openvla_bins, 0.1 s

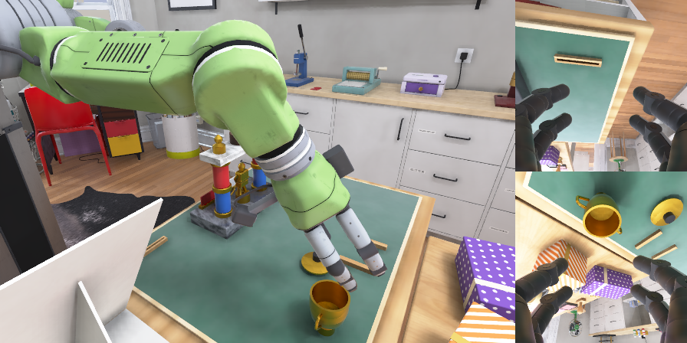R 114 98 386, 53 72 45, -13 -45 88, 69, tips 18 -43 147, 18 42 146, -18 42 147, -18 -42 147. L 38 -116 931, 39 89 22, 46 -40 79, 68, tips 18 42 146, 18 -42 146, -18 -42 147, -18 42 146. Base. Camera 424, -1 -90 -45

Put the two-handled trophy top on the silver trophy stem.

127 137 133 127 133 131 141 128 128 128 128 128 128 128 128 128 128 128 128 128 128 128 128 128 128 137 128 128 128 128 128 128 128 128 128 128 128 128 128 128 128
